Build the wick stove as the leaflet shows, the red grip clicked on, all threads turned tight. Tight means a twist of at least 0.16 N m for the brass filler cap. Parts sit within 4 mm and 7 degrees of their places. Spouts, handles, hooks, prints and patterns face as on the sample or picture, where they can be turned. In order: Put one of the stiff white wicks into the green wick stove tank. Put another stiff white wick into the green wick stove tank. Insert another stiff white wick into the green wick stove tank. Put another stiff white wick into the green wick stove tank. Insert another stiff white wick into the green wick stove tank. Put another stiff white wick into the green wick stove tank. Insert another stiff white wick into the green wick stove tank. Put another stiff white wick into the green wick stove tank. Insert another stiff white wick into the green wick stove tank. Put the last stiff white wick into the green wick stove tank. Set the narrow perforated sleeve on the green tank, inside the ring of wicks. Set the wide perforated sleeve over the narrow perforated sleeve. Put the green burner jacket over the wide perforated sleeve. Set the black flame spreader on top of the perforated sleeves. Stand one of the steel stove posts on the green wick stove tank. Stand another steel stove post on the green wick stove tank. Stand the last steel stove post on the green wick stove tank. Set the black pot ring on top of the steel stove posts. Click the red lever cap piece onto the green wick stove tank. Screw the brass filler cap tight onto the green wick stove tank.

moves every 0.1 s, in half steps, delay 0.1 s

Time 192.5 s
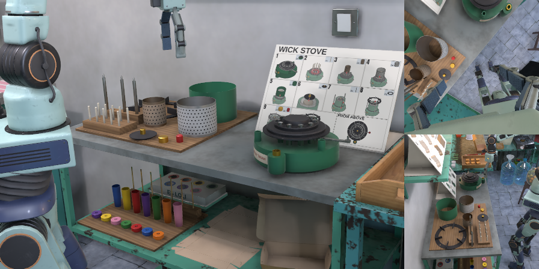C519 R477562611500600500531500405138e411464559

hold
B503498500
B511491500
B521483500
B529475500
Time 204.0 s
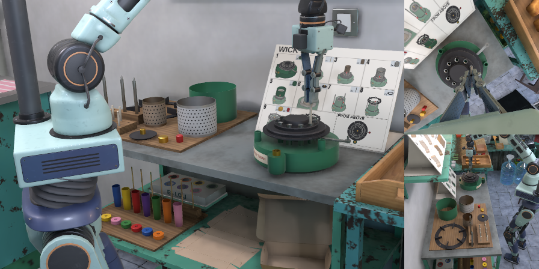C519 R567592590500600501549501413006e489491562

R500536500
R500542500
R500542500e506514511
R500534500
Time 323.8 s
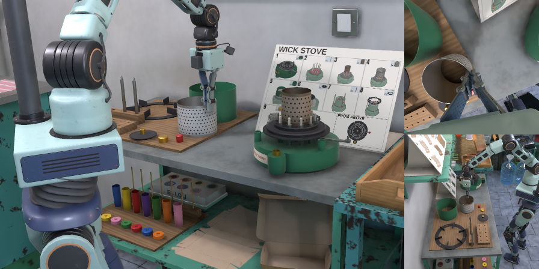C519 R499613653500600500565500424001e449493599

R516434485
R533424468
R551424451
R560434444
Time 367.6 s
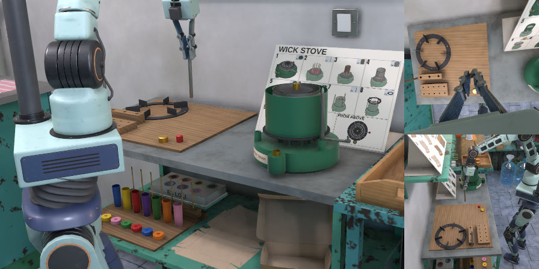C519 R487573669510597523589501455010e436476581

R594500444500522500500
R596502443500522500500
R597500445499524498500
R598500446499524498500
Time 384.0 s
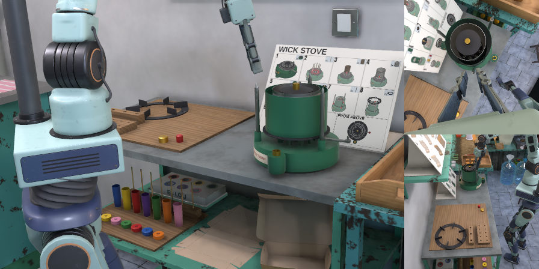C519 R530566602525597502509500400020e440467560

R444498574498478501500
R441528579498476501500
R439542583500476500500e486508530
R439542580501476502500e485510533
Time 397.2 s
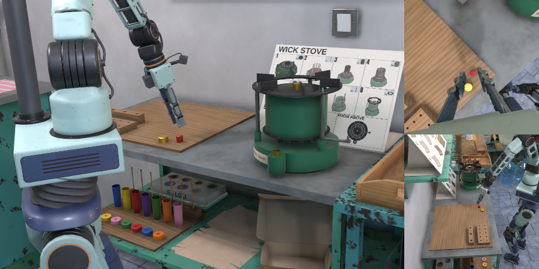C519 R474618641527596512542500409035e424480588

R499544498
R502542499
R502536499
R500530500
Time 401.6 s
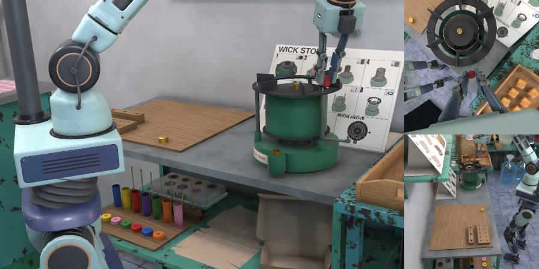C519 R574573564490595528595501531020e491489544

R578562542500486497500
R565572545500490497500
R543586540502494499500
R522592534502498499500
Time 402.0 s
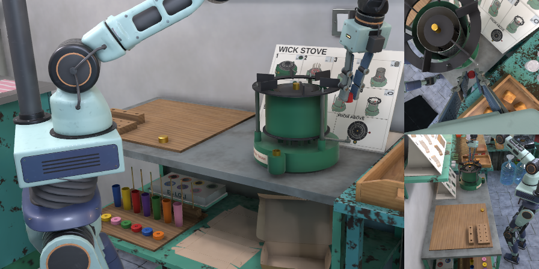C519 R589588572487595527591501541020e509513546

R508578535
R501558536500500497500
R500540523
R500532510
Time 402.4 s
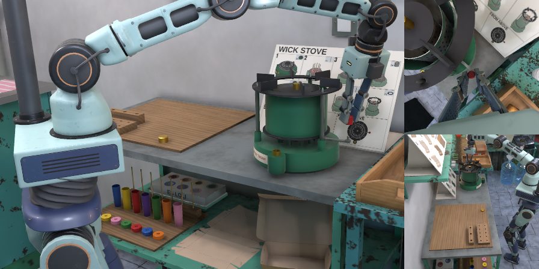C519 R590603579487595528591500542020e512523549

R500518500
hold
hold
hold
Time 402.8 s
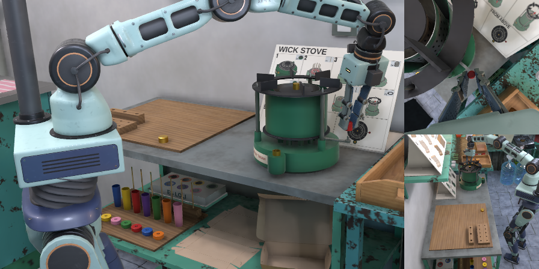C519 R590607580487595528591500541020e513524550

R500508500
R502516499
R502516499
R502512499
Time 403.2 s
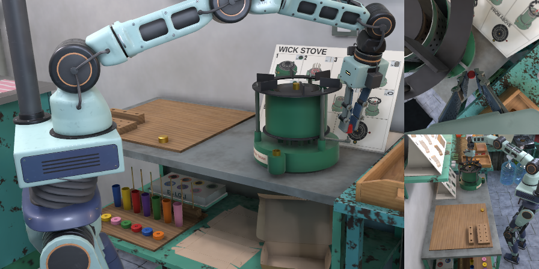C519 R590609580487595528591500541020e513525550

R500510500
R500510500
R500506500
hold
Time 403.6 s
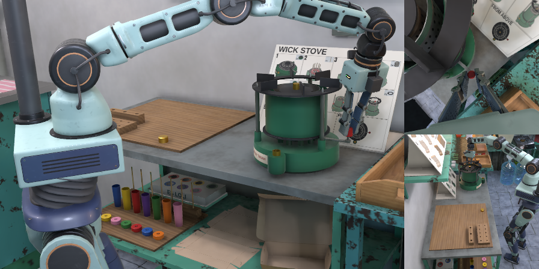C519 R590611579487595528591500541020e513526550

hold
hold
R500508500
R500516500
R500520500
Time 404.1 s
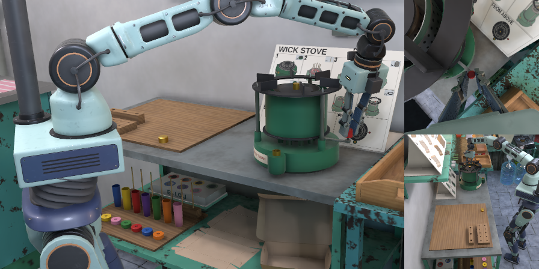C519 R590612579487595528591500541020e513526550

R500518500
R500520500
R500530500
R500540500
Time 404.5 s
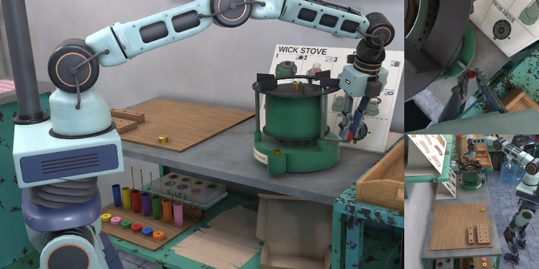C519 R590614579488595529591499541020e514528549

R500548500
Re502514512
R500548500
hold
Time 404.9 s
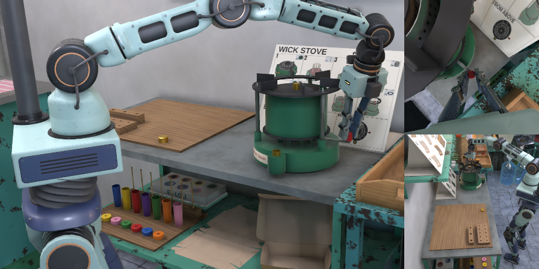C519 R590614579488595529591499542020e514528550

hold
R500534500
R500520500
R500508500
R500496500
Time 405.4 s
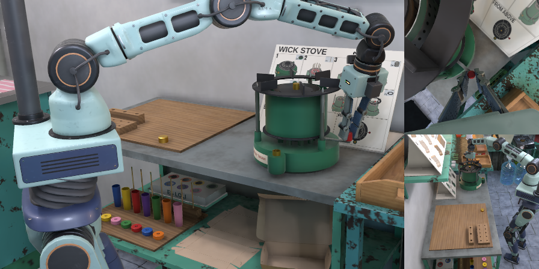C519 R590614579487595528591500542020e514528550

R500494500
hold
hold
R500494500498500501515
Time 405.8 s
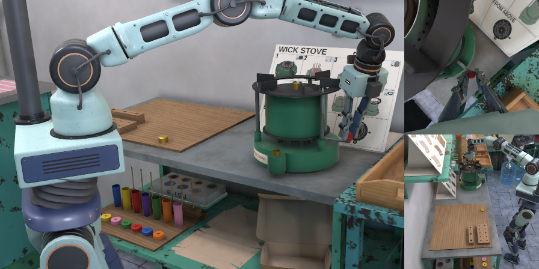C519 R590614579487595528591500541020e513527551

hold
hold
hold
hold
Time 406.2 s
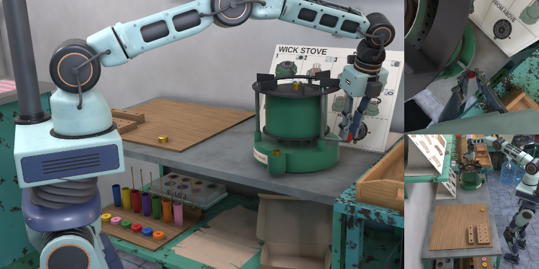C519 R590614580487595528591500542020e513527551

hold
hold
hold
R499488498
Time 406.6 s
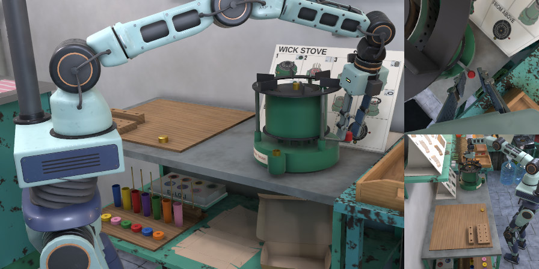C519 R590613580487595528591500541035e514527551

R500462497
R506436488
R511420473
R500416462
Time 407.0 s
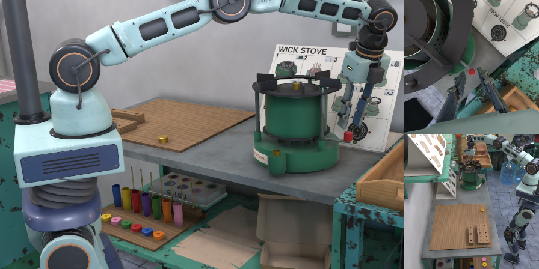C519 R591603578487595527591500542035e513525550

R472414459
R443414459502500499510
R429424457503500500500
R426430457
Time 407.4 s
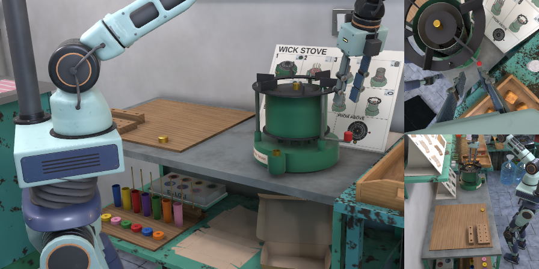C519 R582583568488595529591499541045e503503544

R425430465
R421426476501500502500
R417424487503500503500
R416432501e426438504
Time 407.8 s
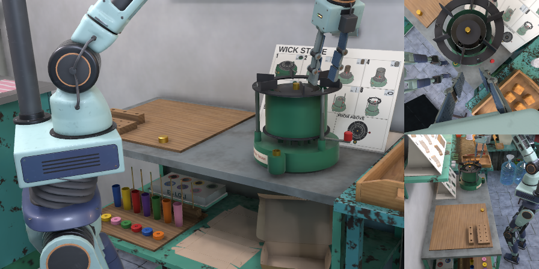C519 R565567562488595530591499541045e487484541

R415442522501500504500e425444509
R414458546504500505500
R417476562504498505500
R421498574504498505500
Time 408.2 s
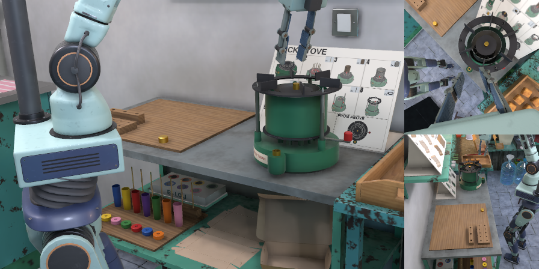C519 R549558568487594532591499541045e473475542

R429516581
R436530583503500503500
R439540583505500503500
R440546582
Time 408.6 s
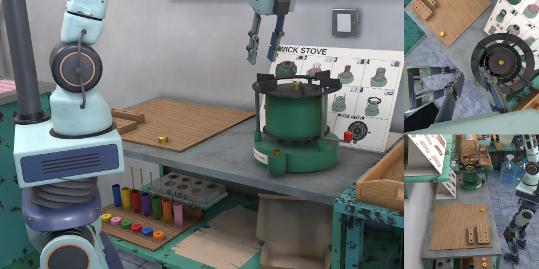C519 R534562586485593533591500541045e462470544

R441548576504500502500
R438548576504500502500
R437548574504500502500
R434548571504500502500
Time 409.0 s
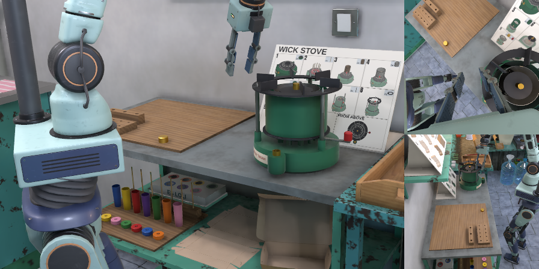C519 R518574604483592536591500541045e458468548

R430548570
R426548565504500502500
R424550562
R423552557504500502500
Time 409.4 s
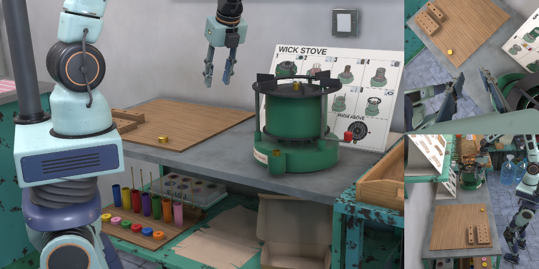C519 R504583617482591538591501542045e456468550

R419552556504500502500
R419550550504500502500
R418550548504500502500e497506528
R417552547504500502500
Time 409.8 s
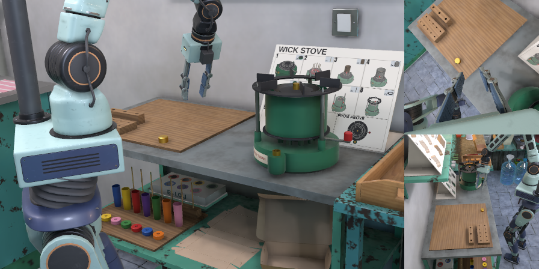C519 R487594629481589540591501541045e456469554

R416556545504500502500
R425560540
R429568537503500500500
R445566527503500500500
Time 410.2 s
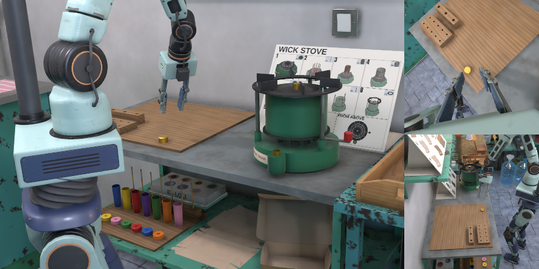C519 R469607638480588542591501541045e458472562

R470554514
R489534506
R497514503
hold
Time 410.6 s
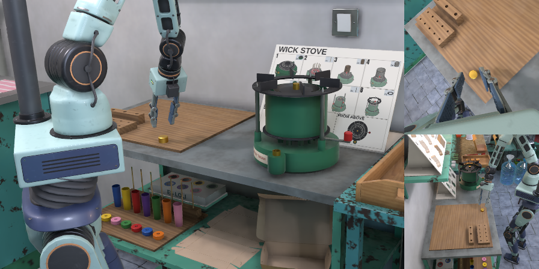C519 R463617641480588543591500541045e467479568

hold
hold
hold
R501518502501498502500
R501536502
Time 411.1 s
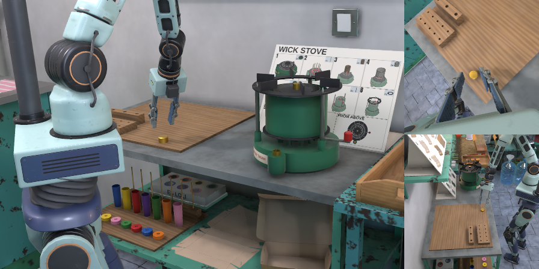C519 R463617641480588544591500542045e470480568

R501544502
R500540500
R500538500
R500530500
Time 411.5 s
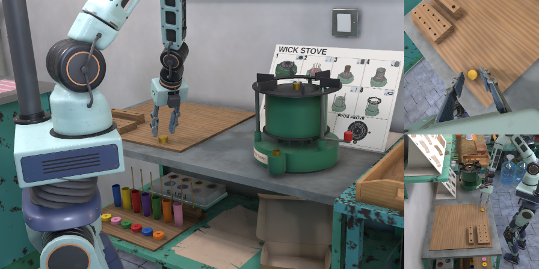C519 R463625641479587544591501542045e480486568

R500516500
hold
hold
R498498501500500500460
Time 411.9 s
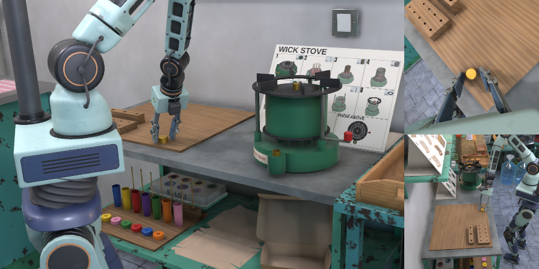C519 R463629642479587544591501542045e487492566

R500500500500500500460
R500500500500500500460
R500500500500500500464
hold
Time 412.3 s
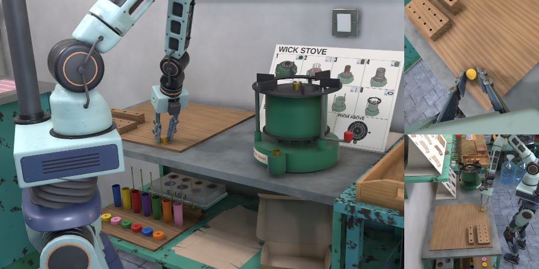C519 R463629642479587544591501542030e487492566

hold
R500496500
R502470499e443458513
R503442495e400428514
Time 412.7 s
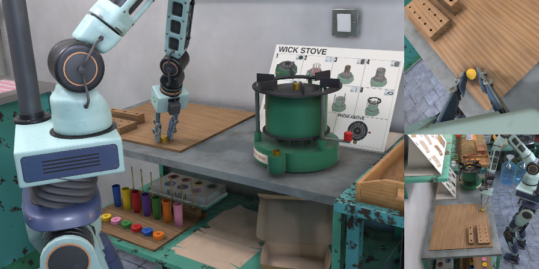C519 R463628642479587544591501542030e483489567

R514434470500504500500e405426487
R529444440500508500500e436442456
R547464421500510500500e467462444
R553480413500510500500e484474446
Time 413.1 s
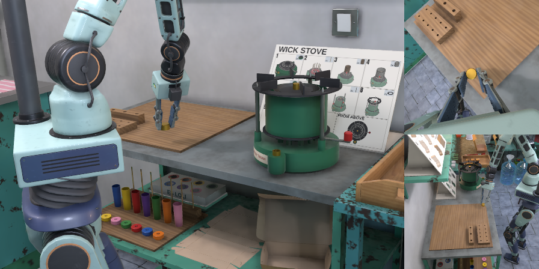C519 R467616633481587545592500539030e468476560

R558488409500510500500
R559488414498510501500
R562486414498510501500
R563486416498510501500
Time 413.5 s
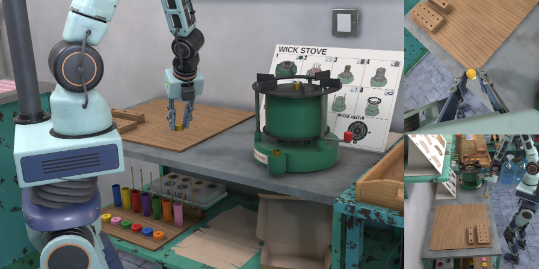C519 R479613616484587547595500532030e466473552

R565488419499512498500
R569488423499512498500
R572486424500510500500
R575486424498510501500
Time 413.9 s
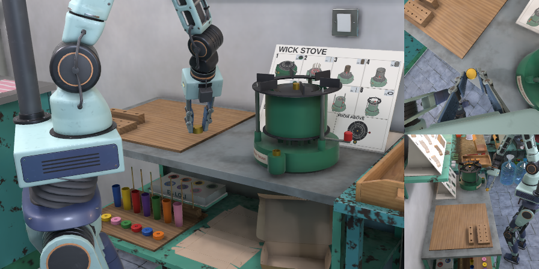C519 R495609596488587548597500523030e465471542

R576486428497510500500
R578484431499512498500
R580486433500512500500
R584486432500512500500
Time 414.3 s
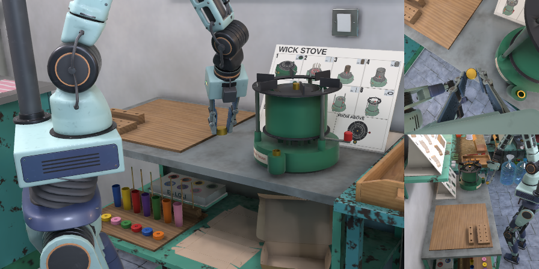C519 R510606583491587548599501517030e467471539

R586486435499510498500
R589486441499510498500e531518493
R589494454499510498500
R585504472500510500500
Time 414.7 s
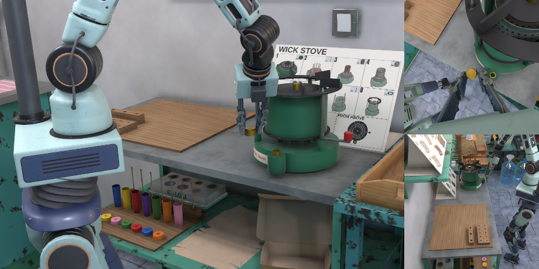C519 R528603568495587548600501509030e474475535

R561520499
R535536521
R512538521
R502532509
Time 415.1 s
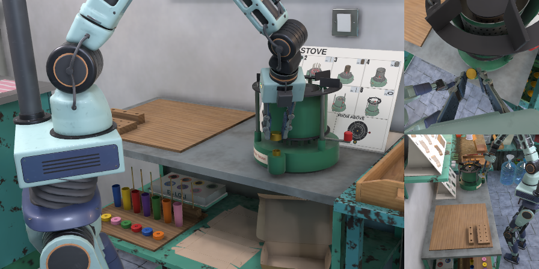C519 R542607567496587549600502505030e483481536

R500516500
hold
hold
R498500501
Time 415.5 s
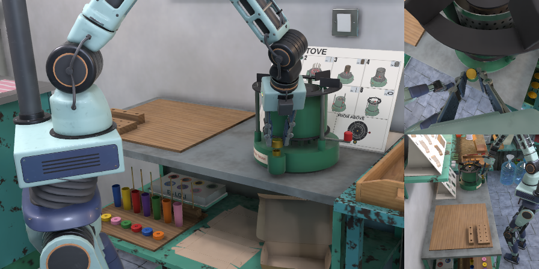C519 R542612568497587549600501504030e486483536

R497502500502500499500
R497504497506500495500
R497506493512502490500
R495508491515502490500
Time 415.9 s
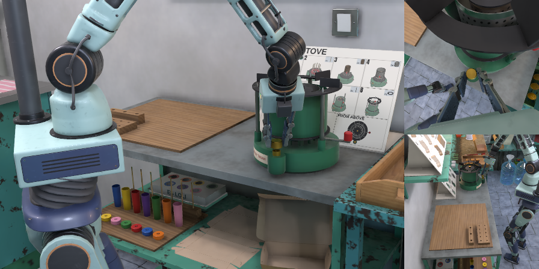C519 R542613568501585552600497504030e486483532

R494510492514500491500
R497512497509500495500
R500512500
R501512502
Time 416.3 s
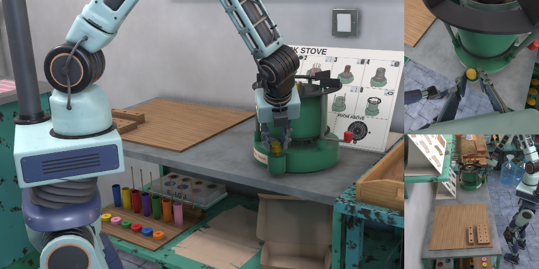C519 R541614567504581558600493503030e487485527

R503508503
R504504505498500501500
R503504507494500502500
R503504507489500506500
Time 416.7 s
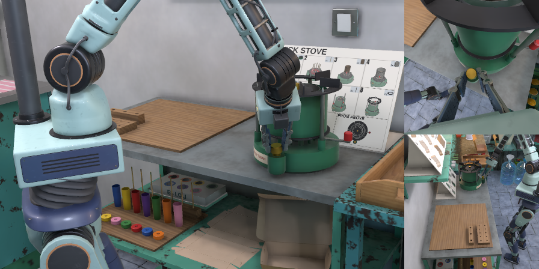C519 R542616567504581558600493503030e488486527

R503500503488500507500
R503502503488500507500
R501504502488500507500
hold
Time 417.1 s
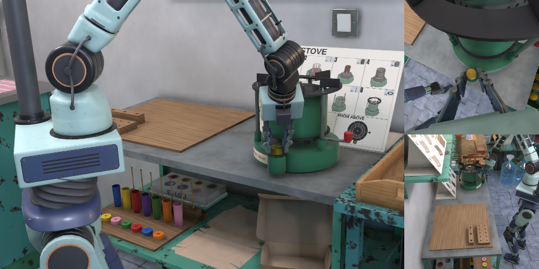C519 R542616568499587550600499504030e488485533

hold
hold
R497502500500526503500
R496502501500552503500
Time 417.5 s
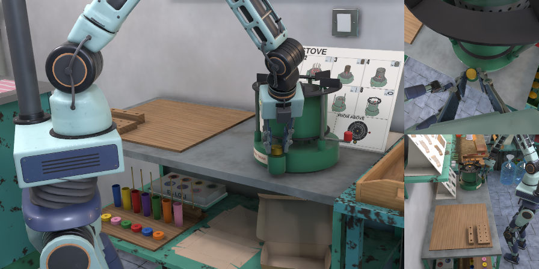C519 R542616568500587549600499502030e488485535

R497502503500560503500
R497502503500560503500
R497502503500560503500e471478508
R498502504500558503500
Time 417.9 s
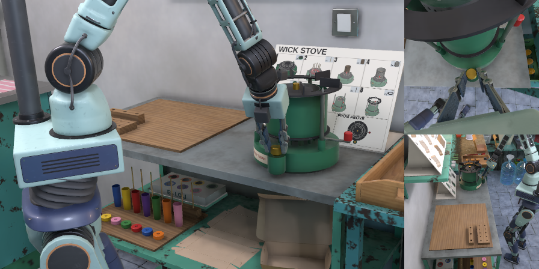C519 R541616568521587544590499457030e481480534

R498502504500556503500
R498502504501550504500e482490525
R497502503503550503500e481490562
R497502503501552502500
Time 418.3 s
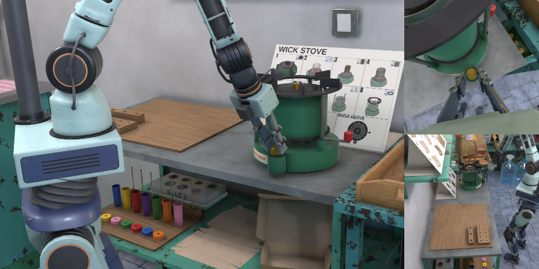C519 R540616569536588531566500425030e476476537

R498502504501554502500
R498502504501556502500
R498502504501550502500
R498502504501530502500
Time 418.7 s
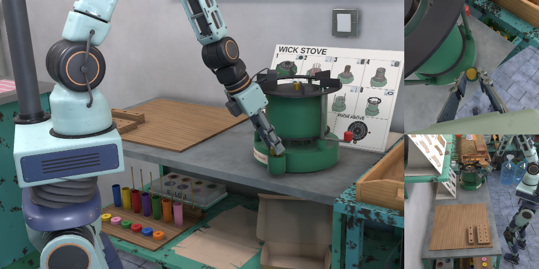C519 R539617570546588512527499404030e468476560

R498502501
hold
hold
R500502500503500500513
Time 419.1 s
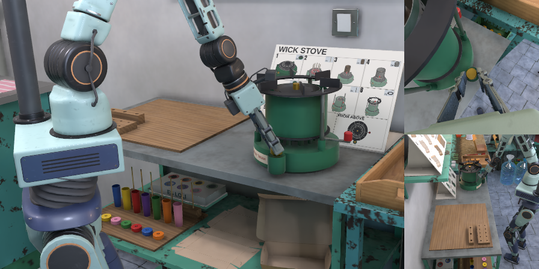C519 R539617570546588510523499403030e467476562

hold
hold
R498500501500500500500
R500498500500490500500
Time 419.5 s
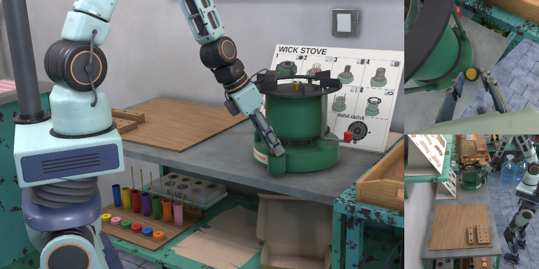C519 R539617570546588511523500403043e467476561

R502498499500466500500
R503498495500448500500
R503498495500440500500
R503498497500440500500e528506420
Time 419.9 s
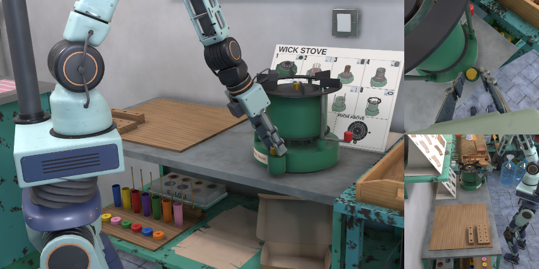C519 R540616569542588523548500412043e471475552

R503500497500442500500
R504500499501436502500
R504500499501430502500
R502502496500424500500
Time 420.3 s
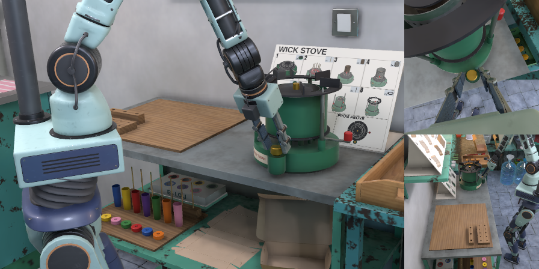C519 R541616569527588540582500443043e477477539

R502502499500422500500
R505502496500420500500
R505502496497420500500
R504502499499420498500
